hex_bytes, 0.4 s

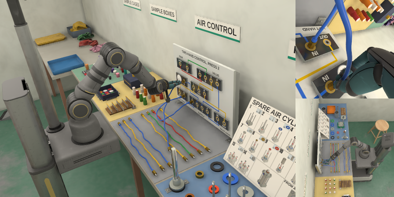R 85 701 1428, 91 10 41, -42 34 84, 0, tips 13 32 105, 16 44 106, 3 38 104. Base. Camera 881, -6 48 88, 99 12 0

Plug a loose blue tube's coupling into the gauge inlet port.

8127FF7867F98087FDB6F7F66F682E80C94B8267FE8DC80E8048007FF
